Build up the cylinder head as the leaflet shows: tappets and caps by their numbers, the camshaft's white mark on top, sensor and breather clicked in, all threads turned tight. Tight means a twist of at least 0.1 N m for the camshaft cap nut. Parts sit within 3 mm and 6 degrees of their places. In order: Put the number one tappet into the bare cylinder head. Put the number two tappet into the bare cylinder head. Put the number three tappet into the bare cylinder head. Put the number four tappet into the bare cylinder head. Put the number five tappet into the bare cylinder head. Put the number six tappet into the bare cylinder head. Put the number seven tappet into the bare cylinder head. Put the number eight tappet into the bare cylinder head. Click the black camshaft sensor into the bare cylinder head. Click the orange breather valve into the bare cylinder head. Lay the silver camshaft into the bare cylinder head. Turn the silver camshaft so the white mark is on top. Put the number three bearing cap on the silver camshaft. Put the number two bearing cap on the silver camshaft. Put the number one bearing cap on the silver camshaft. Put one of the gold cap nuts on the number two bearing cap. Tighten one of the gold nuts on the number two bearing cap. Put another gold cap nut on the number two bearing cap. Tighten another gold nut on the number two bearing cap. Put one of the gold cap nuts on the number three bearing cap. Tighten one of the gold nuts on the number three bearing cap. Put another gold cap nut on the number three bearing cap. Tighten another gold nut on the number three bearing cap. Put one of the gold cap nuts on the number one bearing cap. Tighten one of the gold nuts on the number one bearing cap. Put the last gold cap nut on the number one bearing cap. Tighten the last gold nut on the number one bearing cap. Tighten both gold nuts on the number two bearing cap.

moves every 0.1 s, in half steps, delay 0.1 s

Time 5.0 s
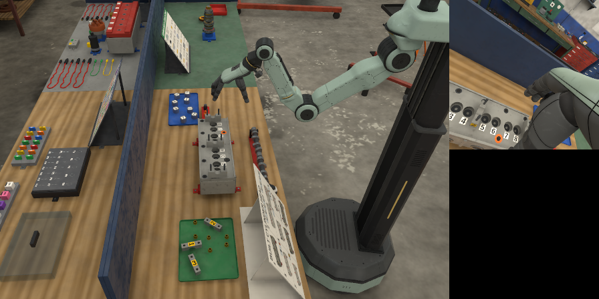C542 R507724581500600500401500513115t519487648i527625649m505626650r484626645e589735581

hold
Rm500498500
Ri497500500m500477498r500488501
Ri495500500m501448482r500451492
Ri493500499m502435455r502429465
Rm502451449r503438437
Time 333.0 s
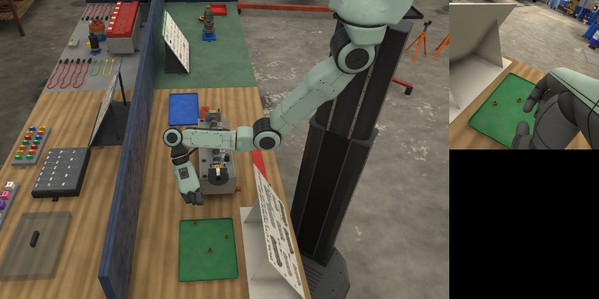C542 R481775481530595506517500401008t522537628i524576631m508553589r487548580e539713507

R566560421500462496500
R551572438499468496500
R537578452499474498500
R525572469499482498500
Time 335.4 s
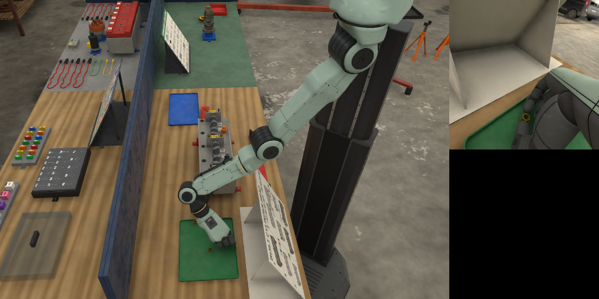C542 R505810464529594518554500416008t522537628i524576631m508553589r487548580e537710493

Ri500495500
Rt500504500i500495500
Ri501495500
Rt500499500i500498499
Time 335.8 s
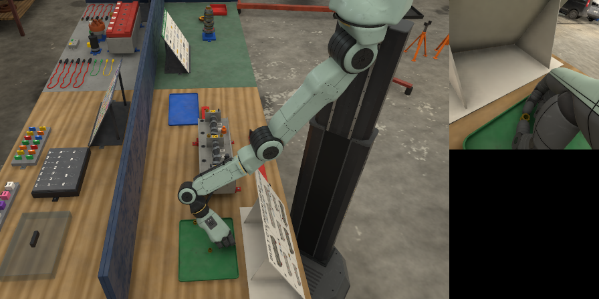C542 R505810464529594519554500416004t522539629i524571631m508553589r487548580e537710493

Rt501501498i501496497m500500498r500500498
R500498500t501505497i501494496m500500496r500500496
R500484500t501507496i501494496
R497470503500502500500t500509497i501492497m500500496r500500496
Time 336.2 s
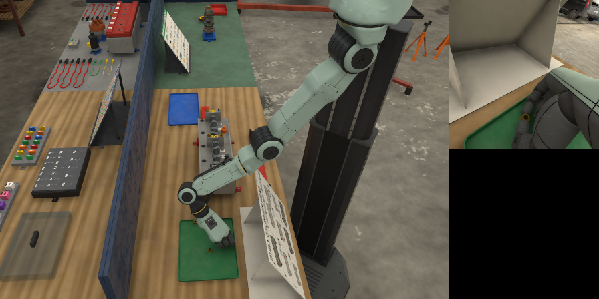C542 R505810464529594519554500416003t523539628i524569630m508553587r487548578e537711493

R487460511500510500500m500500496r500500497
R472452523500522500500t501508497m500500496r500500497
R453442539502536499500m500500496r500501497
R439432553502546499500m500500496r500501497
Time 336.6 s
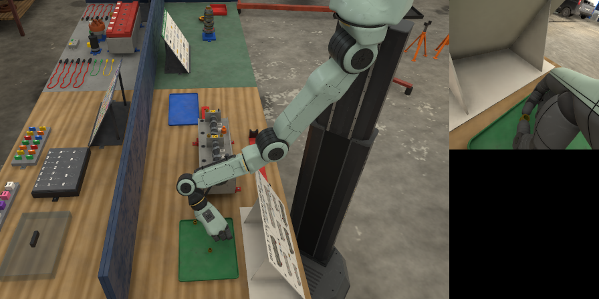C542 R502802466530594516547500412003t522539629i524569631m508553582r487548573e543715497

R435428561502552499500
R437428565502554499500m500500497r500501497
R439428566502554499500
R444430566502552499500m500501498r500501498
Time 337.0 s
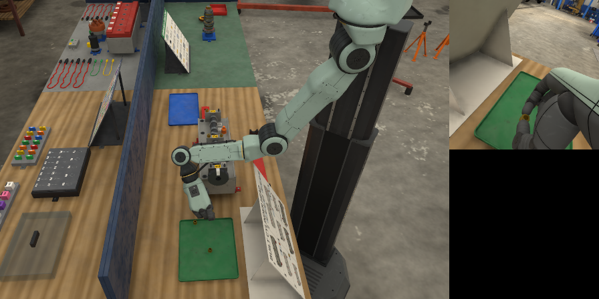C542 R488786478534594505511501401003t522539629i524569631m508553578r487550570e545716506

R450434570502552499500m500501498r500501498
R454436575503554501500
R462438581503554501500
R472442583503552501500
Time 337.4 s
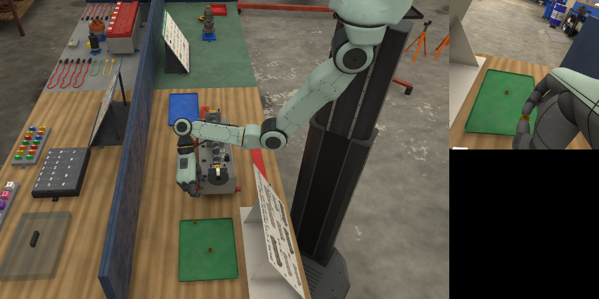C542 R476771493533594492470502405003t522539629i524569631m508554576r487551568e547717515

R485448591504552500500
R497454599505552502500
R508462606503552503500
R514466610503552501500
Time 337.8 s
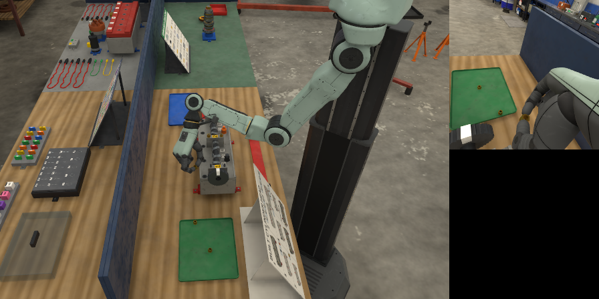C542 R472759513526595482435503424004t522539629i524569631m508554575r487551567e553720522

R521472612502552499500
R522476614502554499500
R524482615501552497500
R526486614499552498500
